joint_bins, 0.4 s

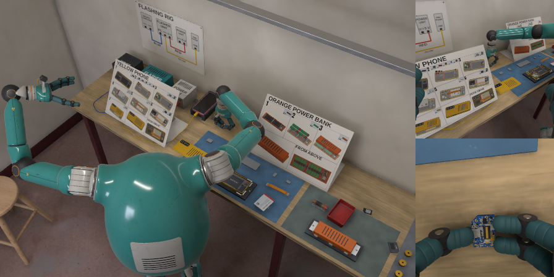R joints 62 50 -47 67 69 -88 -21, 555 -331 -2, 0 -1 -100, 71 71 -1, 17, tips 0 -19 129, 12 15 130, -12 16 130. L joints 44 64 19 91 -54 92 -130, 440 308 422, 24 -93 -30, -97 -24 -4, 126, tips 0 75 145, 12 -74 147, -12 -74 147. Torso joints 478. Base. Camera -921 -148 1609, 66 -4 -75, -10 -99 -3

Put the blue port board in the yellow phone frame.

128 131 130 135 129 127 130 4 128 131 127 128 126 128 128 125 128 128 128 128 128 128 128 128 255 128 128 128 128 128 128 128 128 128 128 128 128 128
